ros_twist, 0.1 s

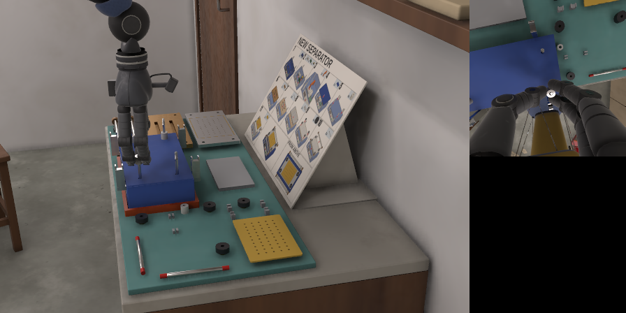R 589 -76 128, -1 -5 -100, -21 -98 5, 0, tips 0 -12 176, 15 9 177, -15 12 178. Base. Camera 577 -1286 650, 15 90 -41, 98 -18 -2

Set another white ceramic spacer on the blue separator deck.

twist: {linear: {x: 0.000, y: 0.000, z: 0.000}, angular: {x: 0.00, y: 0.00, z: 0.00}}
gripper: {position: 0.000}
thumb: {thumb_x: 0.000, thumb_y: 0.000, thumb_z: 0.000}
index: {index_x: 0.000, index_y: 0.000, index_z: 0.000}
middle: {middle_x: 0.000, middle_y: 0.000, middle_z: 0.000}
cmd_vel: {linear: {x: 0.000, y: 0.000}, angular: {z: 0.00}}
